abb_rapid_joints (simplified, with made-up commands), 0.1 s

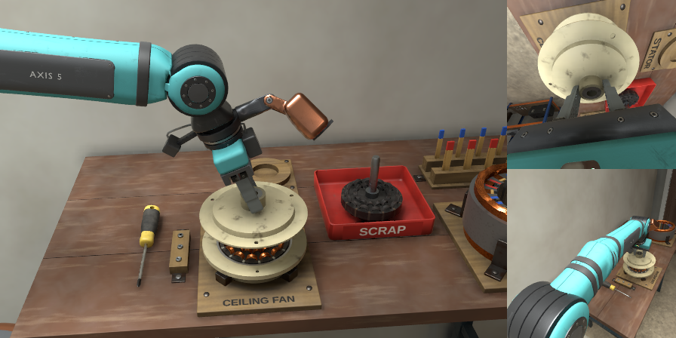R joints -26 -5 106 0 59 0, 621 268 145, 30 14 -94, -43 90 0, 41. Camera 841 -394 639, -26 80 -53, 95 30 -3
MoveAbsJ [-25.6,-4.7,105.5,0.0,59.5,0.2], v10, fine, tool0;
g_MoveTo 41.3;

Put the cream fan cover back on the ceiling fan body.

MoveAbsJ [-25.6,-4.6,107.0,0.0,57.9,0.2], v60, fine, tool0;
g_MoveTo 1.3;
